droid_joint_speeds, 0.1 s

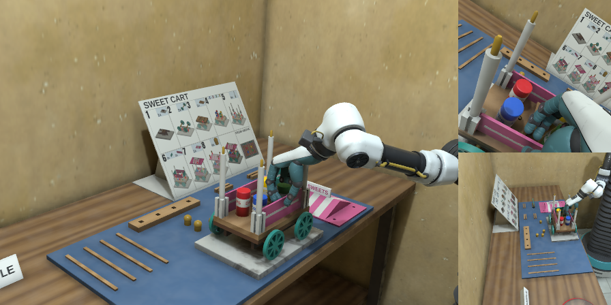R joints 10 2 98 -27 -83 62, 474 -326 145, 13 5 -99, 48 -88 2, 14, tips 15 32 124, 24 62 125, 7 62 125, -10 41 65, -21 40 59. Torso joints 448. Base. Camera 928 579 617, -32 -88 -34, -95 32 3

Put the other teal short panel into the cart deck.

[0.30, 0.02, 0.14, -0.02, -0.48, -0.29, 0.85, 0.000, 0.000, 0.000, 0.000, 0.000, 0.000, 0.000, 0.000, 0.000, 0.000, -0.006, 0.011, 0.000, 0.000, 0.000, 0.000, 0.000, 0.000, 0.00]
